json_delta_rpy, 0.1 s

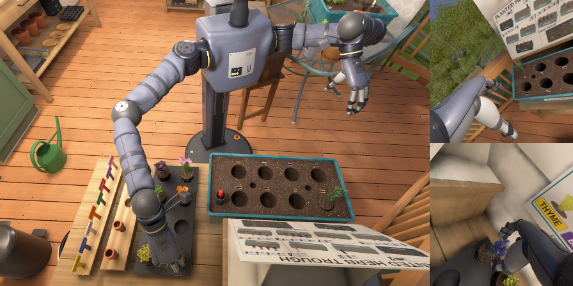R 668 -490 942, 0 1 -100, 100 5 0, 53, tips 15 13 124, 24 81 125, 7 81 125, -10 40 66, -22 39 60. L 484 169 1191, 0 0 -100, -100 0 0, 96, tips 15 12 123, 21 -106 124, 4 -106 125, -13 -107 122, -28 -104 102. Base. Camera 811 -447 1699, -51 26 -82, 40 92 4

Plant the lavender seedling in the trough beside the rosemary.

{"right": {"grip": 0.45}}
